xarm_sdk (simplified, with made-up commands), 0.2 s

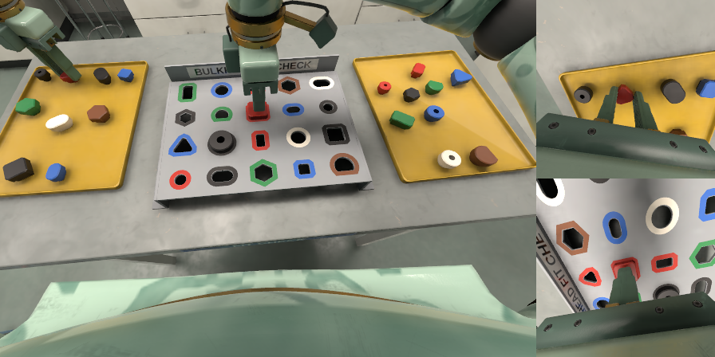R 468 4 68, 0 1 -100, -100 -6 0, 0. L 614 431 28, 0 0 -100, -33 -95 0, 26. Base. Head -2 66. Camera 188 -2 359, 41 -2 -91, -4 -100 0
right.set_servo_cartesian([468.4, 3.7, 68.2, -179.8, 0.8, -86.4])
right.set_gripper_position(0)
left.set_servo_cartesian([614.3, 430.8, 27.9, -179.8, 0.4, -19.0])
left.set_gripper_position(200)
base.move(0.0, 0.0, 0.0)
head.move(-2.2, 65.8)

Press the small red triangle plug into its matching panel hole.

right.set_servo_cartesian([468.9, 3.8, 53.7, -179.9, 0.8, -86.4])
left.set_servo_cartesian([615.5, 430.9, 27.0, -179.8, 0.4, -19.0])
left.set_gripper_position(1)
base.move(-0.1, 0.0, 0.0)
